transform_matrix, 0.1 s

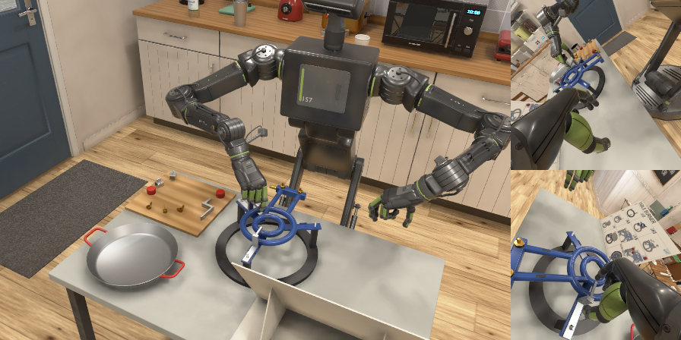R 450 -89 143, 0 0 -100, 54 84 0, 36, tips 15 11 124, 15 82 125, 6 43 72, -10 40 62, -21 39 57. L 396 299 165, -4 -1 -100, -1 100 -1, 66, tips 15 -6 124, 23 -87 125, 6 -87 125, -10 -40 66, -22 -39 60. Base. Camera 1446 280 967, -78 -29 -56, -37 93 3
right matrix: -0.839 0.544 0.002 0.450 0.544 0.839 -0.003 -0.089 -0.003 -0.001 -1.000 0.143; gripper: 0.036; thumb: 0.015 0.011 0.124; index: 0.015 0.082 0.125; middle: 0.006 0.043 0.072; ring: -0.010 0.040 0.062; little: -0.021 0.039 0.057
left matrix: -0.999 -0.008 -0.045 0.396 -0.008 1.000 -0.008 0.299 0.045 -0.007 -0.999 0.165; gripper: 0.066; thumb: 0.015 -0.006 0.124; index: 0.023 -0.087 0.125; middle: 0.006 -0.087 0.125; ring: -0.010 -0.040 0.066; little: -0.022 -0.039 0.060
base: 0.000 0.000 0.000

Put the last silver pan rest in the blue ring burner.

right matrix: -0.819 0.573 -0.016 0.448 0.573 0.819 0.001 -0.093 0.014 -0.009 -1.000 0.165; gripper: 0.037; thumb: 0.015 0.010 0.124; index: 0.015 0.083 0.125; middle: 0.006 0.044 0.074; ring: -0.010 0.040 0.063; little: -0.021 0.039 0.058
left index: 0.024 -0.088 0.126; middle: 0.006 -0.088 0.125; ring: -0.010 -0.040 0.065; little: -0.021 -0.039 0.059
